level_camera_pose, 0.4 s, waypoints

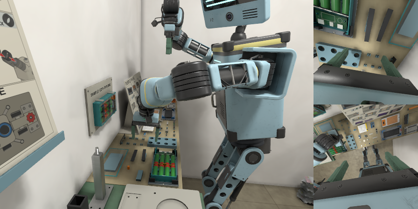R 63 12 921, 0 100 0, 14 0 99, 110. L -43 401 728, -5 100 5, -100 -5 7, 98. Base. Camera 458, 1 31 95, 100 -3 0
R516503480500600500514500599110 L489600432495600505400495507098 B500500500

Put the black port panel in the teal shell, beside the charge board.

L478600439482598511415491447098
